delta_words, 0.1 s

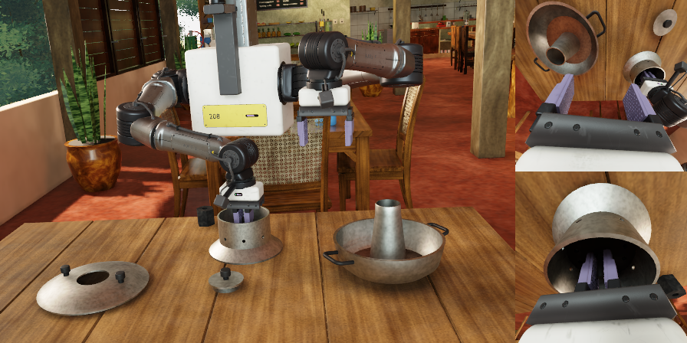R -63 465 1175, 0 100 0, -97 0 25, 12. L 123 233 1032, 0 100 0, -96 0 28, 80. Base. Camera 526, -2 27 96, 100 7 0

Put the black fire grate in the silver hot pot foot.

R down 1 open 18 L right 0 B500500500
